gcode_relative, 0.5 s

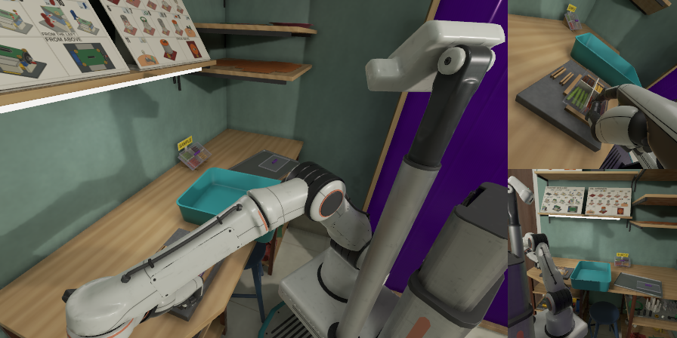R 218 518 39, 6 -7 -100, 56 -82 9, 0, tips 46 111 134, 41 157 172, 8 57 91, -14 54 84, -31 53 78. Base. Camera -177 585 652, 69 -52 -49, -58 -81 4

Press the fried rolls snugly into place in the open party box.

G91 G1 X-1.0 Y0.1 Z12.5
M100 (index) 0.0 -1.2 0.5
